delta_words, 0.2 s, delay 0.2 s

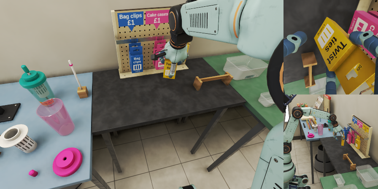R 136 353 523, 6 91 42, 15 -42 89, 69, tips 0 -49 147, 38 18 148, -31 19 146. Base. Camera 517, 0 72 69, 100 0 0

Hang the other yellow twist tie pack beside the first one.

R right 91 up 11 away 23 ccw 16 tipright 1 close 15t500499500i491499499m510498498 B500500500
